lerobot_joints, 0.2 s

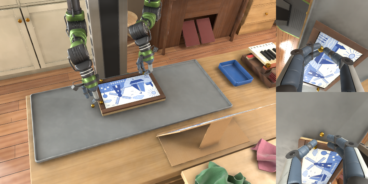R joints 7 -1 111 17 -77 154, 502 -249 838, -5 -2 -100, -94 -34 5, 26, tips 0 -22 145, 12 21 147, -12 21 146. L joints -34 -7 118 -31 -87 -129, 406 62 838, -4 -1 -100, 93 37 -4, 6, tips 0 12 145, 12 -12 146, -12 -12 146. Torso joints 616. Base. Camera 1275 -333 1704, -63 26 -73, 35 94 4
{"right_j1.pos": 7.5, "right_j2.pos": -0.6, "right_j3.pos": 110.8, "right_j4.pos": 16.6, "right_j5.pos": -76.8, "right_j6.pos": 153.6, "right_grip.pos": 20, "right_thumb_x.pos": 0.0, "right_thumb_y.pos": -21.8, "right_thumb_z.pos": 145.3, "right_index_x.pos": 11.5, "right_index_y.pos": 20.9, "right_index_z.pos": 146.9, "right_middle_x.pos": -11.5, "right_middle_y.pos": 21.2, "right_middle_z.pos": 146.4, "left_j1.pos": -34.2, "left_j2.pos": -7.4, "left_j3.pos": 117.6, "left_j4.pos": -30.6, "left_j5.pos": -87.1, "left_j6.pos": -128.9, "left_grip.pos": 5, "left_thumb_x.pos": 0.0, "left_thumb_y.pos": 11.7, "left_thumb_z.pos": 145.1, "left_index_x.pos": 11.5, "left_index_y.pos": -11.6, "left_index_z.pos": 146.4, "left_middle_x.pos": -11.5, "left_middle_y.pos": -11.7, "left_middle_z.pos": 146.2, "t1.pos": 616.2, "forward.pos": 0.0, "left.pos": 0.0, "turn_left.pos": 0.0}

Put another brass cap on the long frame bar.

{"right_j1.pos": 7.5, "right_j2.pos": -0.6, "right_j3.pos": 110.8, "right_j4.pos": 16.6, "right_j5.pos": -76.8, "right_j6.pos": 153.6, "right_grip.pos": 21, "right_thumb_x.pos": 0.0, "right_thumb_y.pos": -21.9, "right_thumb_z.pos": 145.2, "right_index_x.pos": 11.5, "right_index_y.pos": 20.8, "right_index_z.pos": 146.8, "right_middle_x.pos": -11.5, "right_middle_y.pos": 21.3, "right_middle_z.pos": 146.4, "left_j1.pos": -39.8, "left_j2.pos": -8.8, "left_j3.pos": 119.2, "left_j4.pos": -31.5, "left_j5.pos": -89.5, "left_j6.pos": -125.9, "left_grip.pos": 0, "left_thumb_x.pos": 0.0, "left_thumb_y.pos": 8.7, "left_thumb_z.pos": 144.1, "left_index_x.pos": 11.5, "left_index_y.pos": -8.6, "left_index_z.pos": 145.2, "left_middle_x.pos": -11.5, "left_middle_y.pos": -8.8, "left_middle_z.pos": 145.2, "t1.pos": 616.2, "forward.pos": -0.1, "left.pos": 0.1, "turn_left.pos": 0.0}
